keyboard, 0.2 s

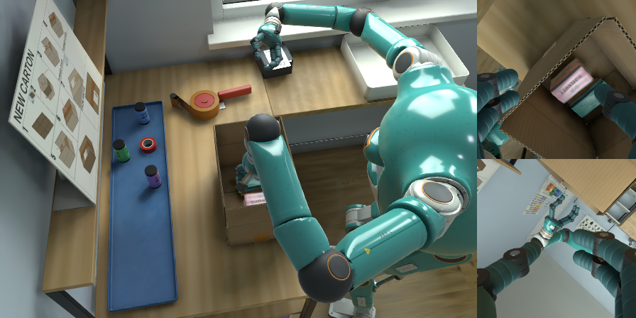R 63 851 988, -20 3 -98, 73 67 -13, 30, tips 0 -24 145, 12 23 146, -12 24 147. L 32 870 523, -2 100 -1, -77 0 63, 72, tips 0 46 146, 12 -44 146, -12 -44 147. Base. Camera 1144, -2 81 58, 100 2 0

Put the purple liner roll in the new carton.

B 13 -26 7.2
